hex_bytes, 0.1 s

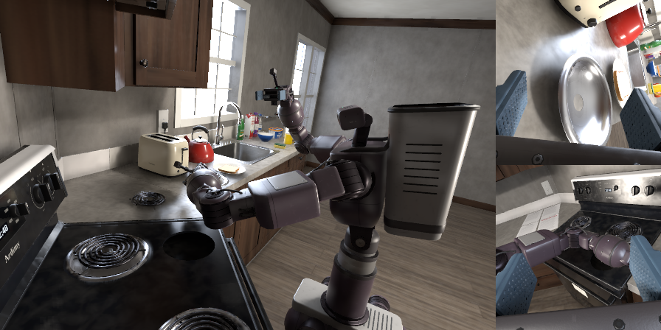R 97 70 1257, -48 7 -88, -87 14 48, 94. L -199 464 1247, -34 33 88, 51 -72 47, 94. Camera 1475, 3 30 95, 99 -11 0

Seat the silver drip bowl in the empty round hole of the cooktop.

8008008008008008000007D57D48068567B1775000
